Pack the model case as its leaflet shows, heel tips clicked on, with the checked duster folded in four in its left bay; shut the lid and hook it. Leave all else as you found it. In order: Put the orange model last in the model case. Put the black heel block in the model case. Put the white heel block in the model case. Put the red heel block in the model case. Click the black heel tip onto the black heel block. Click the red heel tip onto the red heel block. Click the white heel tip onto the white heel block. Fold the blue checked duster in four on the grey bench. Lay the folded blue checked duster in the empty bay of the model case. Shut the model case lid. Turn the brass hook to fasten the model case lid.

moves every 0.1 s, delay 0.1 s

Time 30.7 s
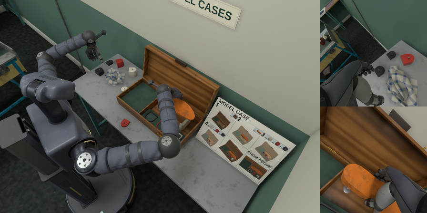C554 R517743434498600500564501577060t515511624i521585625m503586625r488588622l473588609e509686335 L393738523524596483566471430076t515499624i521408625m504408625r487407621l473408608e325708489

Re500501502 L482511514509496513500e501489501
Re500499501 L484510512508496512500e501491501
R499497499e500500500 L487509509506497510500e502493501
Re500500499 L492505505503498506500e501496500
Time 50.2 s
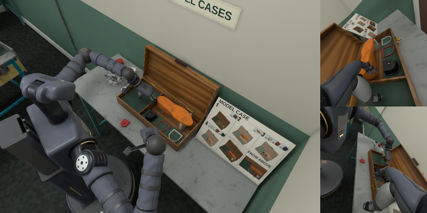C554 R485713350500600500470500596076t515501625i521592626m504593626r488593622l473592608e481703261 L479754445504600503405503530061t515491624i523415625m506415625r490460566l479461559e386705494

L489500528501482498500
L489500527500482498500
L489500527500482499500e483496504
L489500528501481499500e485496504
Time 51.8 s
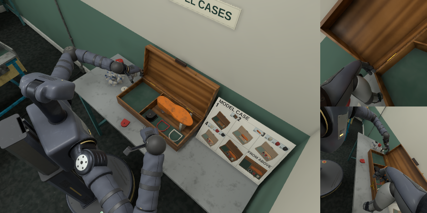C554 R485713350500600500470500596076t515501625i521592626m504593626r488593622l473592608e480702261 L460754494505599512430512430061t515491624i523415625m506415625r490460566l479461559e363706497

L490499528501482499500
L489500528501481499500
L489501527501481498500
L489500527501482498500
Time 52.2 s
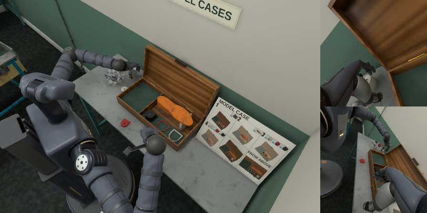C554 R485713350500600500470500596076t515501625i521592626m504593626r488593622l473592608e480702261 L455754506504599514452514413061t515491624i523415625m506415625r490460566l479461559e362707497

L489500527501482499500e503499500
L489500528501482499500e504497500
L490501527501482499500
L490503525501483499500
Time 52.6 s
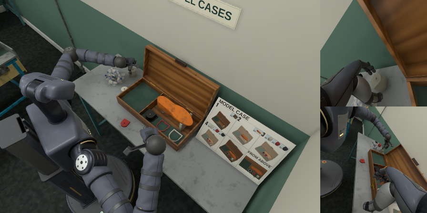C554 R485713350500600500470500596076t515501625i521592626m504593626r488593622l473592608e480702260 L450754518502599516478516404061t515491624i523415625m506415625r490460566l479461559e363707497

L492508521501487499500
L494511515500490499500
L497508508
hold
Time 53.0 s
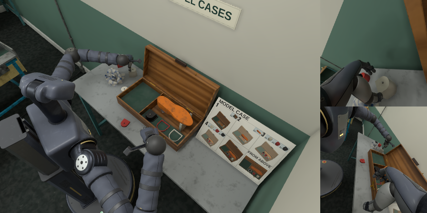C554 R485713350500600500470500596076t515501625i521592626m504593626r488593622l473592608e480702261 L446757527500599517498517401061t515491624i523415625m506415625r490460566l479461559e365708497

L499500500501500500500
hold
hold
L500508499
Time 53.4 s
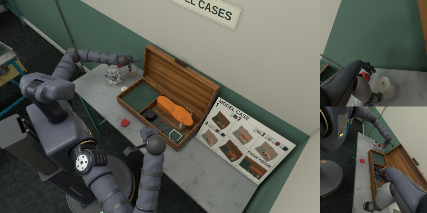C554 R485713350500600500470500596076t515501625i521592626m504593626r488593622l473592608e480702261 L446757528500598518500518402061t515491624i523415625m506415625r490460566l479461559e365709497

L499515499500499500500
L499519499
L500518500
L500517500
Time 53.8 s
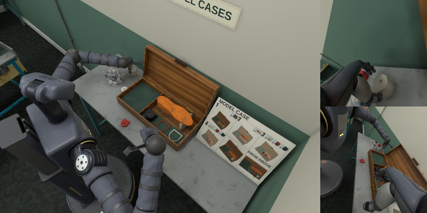C554 R485713350500600500470500596076t515501625i521592626m504593626r488593622l473592608e480702261 L446763527500598518501518402061t515491624i523415625m506415625r490460566l479461559e365711497

L500513500e500501500
L500508500
hold
hold
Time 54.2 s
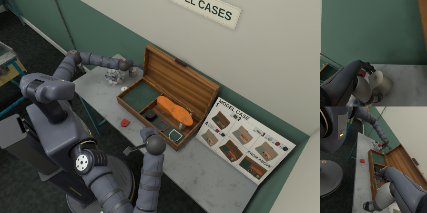C554 R485713350500600500470500596076t515501625i521592626m504593626r488593622l473592608e481703261 L446768527500598518501518402061t515491624i523415625m506415625r490460566l479461559e366712497

hold
Lt500495500i500505500m500505500
hold
Lt500495500i500505500m500505500
Lt500496500i500505500m500505500
Lt500496500i500505500m500505500
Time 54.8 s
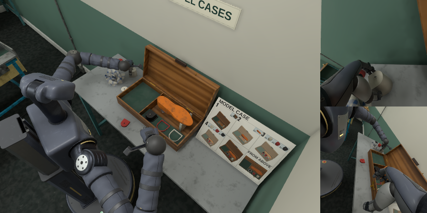C554 R485713350500600500470500596076t515501625i521592626m504593626r488593622l473592608e481703261 L446769527500598518501518402051t515486624i523421625m506421626r490460566l479461559e366712497

Lt500501500i501500500m500501500
Lt501490499i500503500m500504499r500500499l500500499
Lt501480497i499508499m500508498r500500497l500500497
Lt502473494i499513498m500512496
Lr500500497
L500490500t502474494i499515497m499515496r500500497l501499498
L500474500l501499498
L500458500r500500497l501499498
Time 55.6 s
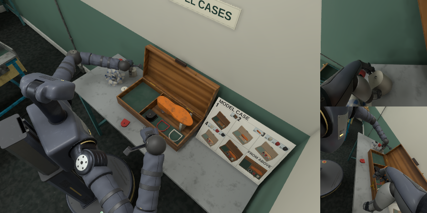C554 R485713350500600500470500596076t515501625i521592626m504593626r488593622l473592608e481703261 L446767527500598518501518402046t515483624i524422625m506422625r490460562l479461556e366712497

L500449499m500513497r500499497l500500498
L502448495500502500500e500480501
L507451488500506500500r500499498l500500498e500480500
L512463478500511500500e501486500
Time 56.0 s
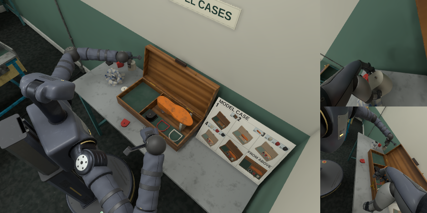C554 R485713350500600500470500596076t515501625i521592626m504593626r488593622l473592608e480702261 L446748526500598518500518402046t515484624i524423625m506423625r490459558l479460553e365705497

L517480469500516500500e505491499
L520492464500518500500r500499499l500499499
L521498463499518500500
L521498463499518500500
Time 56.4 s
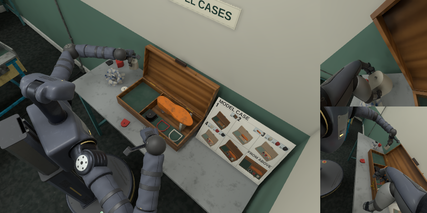C554 R485713350500600500470500596076t515501625i521592626m504593626r488593622l473592608e481703261 L453737515504598517479518404046t515484624i524423625m507423625r490459557l478460552e366701497

L520500463500518500500t502473494r499499499l500499499
L520500463500518500500
L521500464500519500500e510498499
L521499464500519499500e512497498
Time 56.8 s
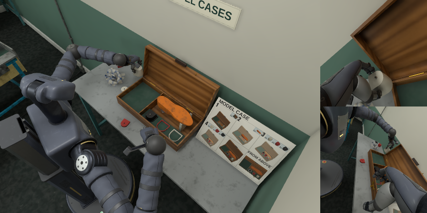C554 R485713350500600500470500596076t515501625i521592626m504593626r488593622l473592608e481703261 L462737499508598515454517413046t515484624i524423625m507423625r490458556l478458551e371701497

L520499464500518499500e512497498
L520500463499518500500
L520499464499518500500
L520499464500518500500
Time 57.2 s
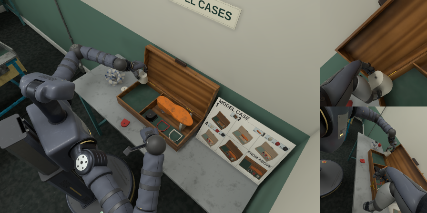C554 R485713350500600500470500596076t515501625i521592626m504593626r488593622l473592608e480702261 L472737483512598513432517429046t515484624i524423625m507423625r490458556l478458551e376700496

L521499463500519499500
L521499463500519499500
L520500464500518500500e519498494
L520500464499518500500e520498493
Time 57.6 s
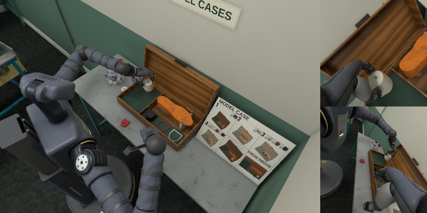C554 R485713350500600500470500596076t515501625i521592626m504593626r488593622l473592608e480702261 L481737467515598509415518451046t515484624i524423625m507423625r490458556l478458551e384701494

L521499464499518500500e520501493
L521499464500518499500e522501491
L520500464500518499500e521501491
L520499464499518500500e520501491
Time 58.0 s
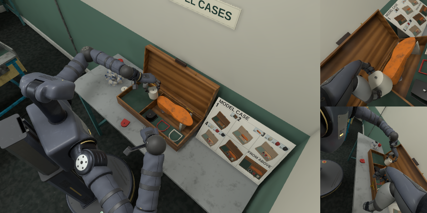C554 R485713350500600500470500596076t515501625i521592626m504593626r488593622l473592608e480703261 L490737451517598505405517475046t515484624i524423625m507423625r490458556l478458551e393701491

L521498464499518500500e522501489
L521500464500519499500e523500487
L521499463500519499500e523500486
L520499464500518499500
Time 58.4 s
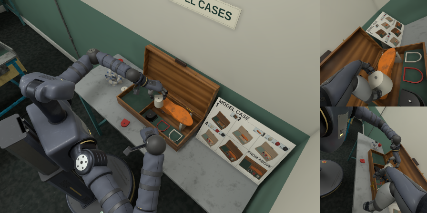C554 R485713350500600500470500596076t515501625i521592626m504593626r488593622l473592608e480702260 L499737435517598499402517502046t515484624i524423625m507423625r490458556l478458551e403701486

L520499464500518500500
L521500464500518500500
L521499464499518499500
L521499464499518499500
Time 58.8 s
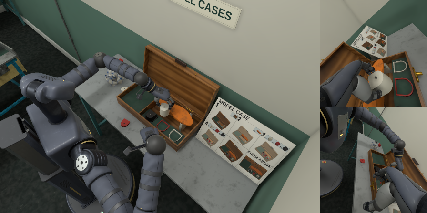C554 R485713350500600500470500596076t515501625i521592626m504593626r488593622l473592608e481703261 L508737420516599495406517529046t515484624i524423625m507423625r490458556l478458551e414702478

L521499464500518500500
L521502464500518500500
L521505464500518499500
L518516468500516499500e520508470
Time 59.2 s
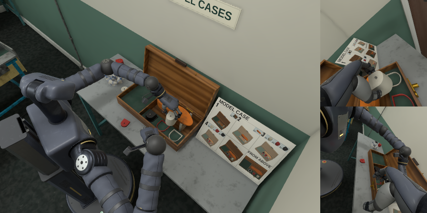C554 R485713350500600500470500596076t515501625i521592626m504593626r488593622l473592608e481703261 L518737404514599490417517553046t515484624i524423625m507423625r490458556l478458551e426705466

L513531477500512499500e513509478
L507538488500507499500e507514487
L502536496
L500524500
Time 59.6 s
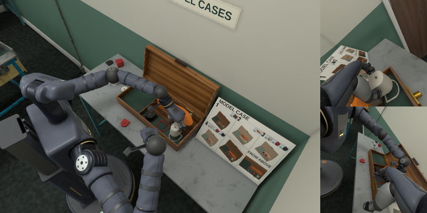C554 R485713350500600500470500596076t515501625i521592626m504593626r488593622l473592608e480703261 L524749393513598488428518567046t515484624i524423625m507423625r490458556l478458551e433710456

L499511501
hold
hold
hold
